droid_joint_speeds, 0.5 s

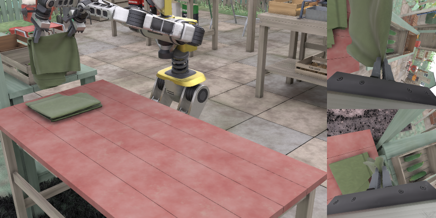R joints 121 22 -120 48 98 -90 21, 620 -308 1138, 25 -35 -90, -9 -94 34, 7. L joints 112 -20 -90 51 118 -52 67, 432 -310 1135, 13 -69 -71, -11 -72 68, 7. Torso joints 386. Base. Camera 1428 1597 1609, -59 -70 -40, -75 66 -3

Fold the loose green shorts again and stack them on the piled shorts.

[0.00, 0.00, 0.00, 0.00, 0.00, 0.00, 0.00, 0.95, 0.00, 0.00, 0.00, 0.00, 0.00, 0.00, 0.00, 0.94, 0.000, -0.009, 0.000, 0.000]
